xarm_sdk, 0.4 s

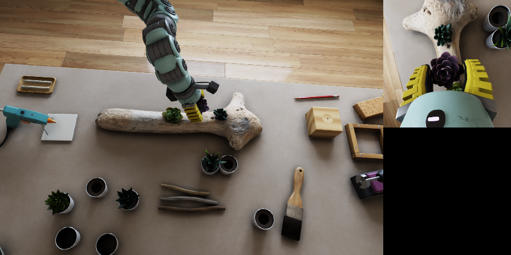R 310 427 118, -28 30 -91, 72 69 1, 57. Camera 613 692 812, -31 -29 -90, -74 67 4
arm.set_servo_cartesian([310.1, 426.6, 118.3, 179.7, -24.5, 134.1])
arm.set_gripper_position(551)

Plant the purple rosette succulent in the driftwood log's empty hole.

arm.set_servo_cartesian([313.6, 425.5, 110.2, 179.7, -24.5, 134.1])
arm.set_gripper_position(516)
